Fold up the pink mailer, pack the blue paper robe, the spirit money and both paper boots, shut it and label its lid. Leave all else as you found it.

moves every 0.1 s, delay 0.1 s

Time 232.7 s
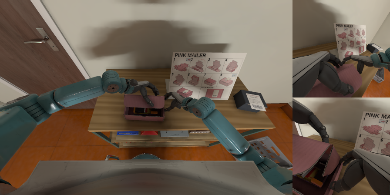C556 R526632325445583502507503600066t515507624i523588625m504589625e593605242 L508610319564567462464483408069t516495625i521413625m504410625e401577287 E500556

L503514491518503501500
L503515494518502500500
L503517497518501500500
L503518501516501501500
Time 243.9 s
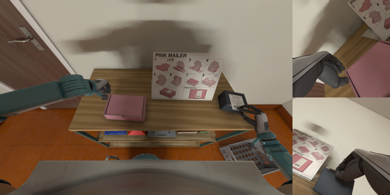C556 R632632316471543585513413548001t515537625i521551626m504557626e612591221 L444615330500600502493502400023t515472624i521435625m504434625e377563271 E500556

Ri499491495
Rt502519492i500489494
Rt502516493m500492496
Rt502516494
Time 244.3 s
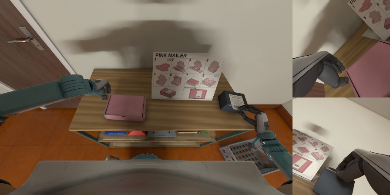C556 R632632316471543586513413548000t516541623i521552625m505556625e612591221 L444615330500600502493502400023t515472624i521435625m504434625e377563271 E500556

hold
hold
R500496501
R500490501
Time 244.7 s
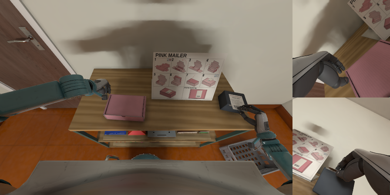C556 R632632316471543586513413548000t516541624i523551625m504556625e612591221 L444615330500600502493502400023t515472624i521435625m504434625e377563271 E500556

R500485501t502513495i497490496m500495498
R500482501t501511496i497491496m500497499
R500479499
R499476495t502510496i499491496
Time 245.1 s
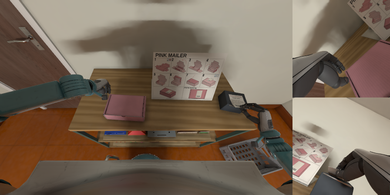C556 R632627316471543585513413548000t515541623i521551625m504553625e614588217 L444615330500600502493502400023t515472624i521435625m504434625e377563271 E500556

R492475484
R483477474
R473485469t503511496
R465494468t503513495i500490495
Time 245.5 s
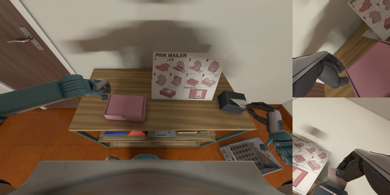C556 R629617310471544585513414549000t515541623i520551625m504553625e615581205 L444615330500600502493502400023t515472624i521435625m504434625e377563271 E500556

R461498468t503515494i500488495m500496498
R463499471t503516494
R477499482m500495498
R492500494
